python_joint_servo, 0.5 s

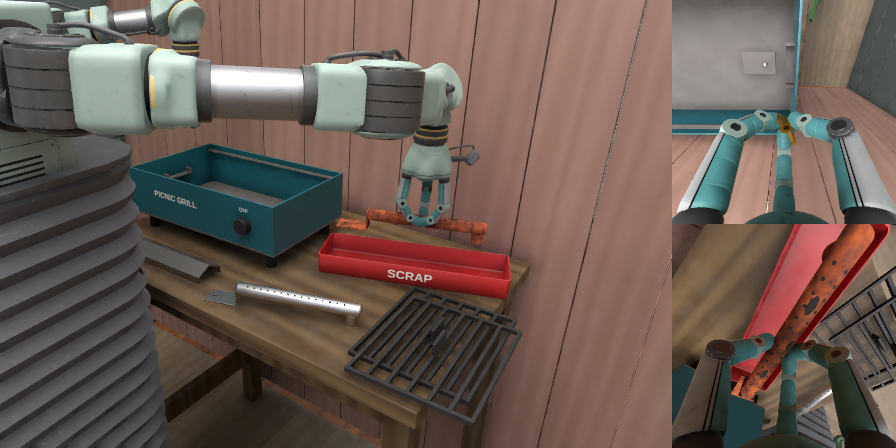R joints 86 56 -94 69 -120 99 -33, 550 -475 118, 1 0 -100, -97 -25 -1, 14, tips 0 -21 145, 4 11 141, -6 11 141. L joints 90 22 -82 73 -134 121 127, 592 127 211, 0 0 -100, -46 89 0, 8, tips 0 14 145, 9 -5 144, -10 -6 144. Torso joints 323. Base. Camera -323 -770 510, 80 44 -41, 49 -87 2
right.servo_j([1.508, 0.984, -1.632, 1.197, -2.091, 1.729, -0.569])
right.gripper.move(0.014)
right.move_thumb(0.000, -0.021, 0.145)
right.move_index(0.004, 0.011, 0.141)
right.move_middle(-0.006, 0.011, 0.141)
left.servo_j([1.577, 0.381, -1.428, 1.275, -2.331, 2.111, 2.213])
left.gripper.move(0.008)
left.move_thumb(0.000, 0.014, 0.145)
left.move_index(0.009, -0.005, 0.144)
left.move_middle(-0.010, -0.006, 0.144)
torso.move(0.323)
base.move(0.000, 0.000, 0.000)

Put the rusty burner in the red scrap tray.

right.servo_j([1.335, 0.944, -1.595, 1.076, -2.048, 1.544, -0.576])
right.gripper.move(0.000)
right.move_thumb(0.000, 0.005, 0.131)
right.move_index(-0.012, -0.006, 0.126)
right.move_middle(0.011, -0.006, 0.126)
left.servo_j([1.577, 0.383, -1.428, 1.278, -2.331, 2.112, 2.213])
left.gripper.move(0.021)
left.move_thumb(-0.001, -0.014, 0.125)
left.move_index(-0.013, 0.013, 0.126)
left.move_middle(0.016, 0.018, 0.118)
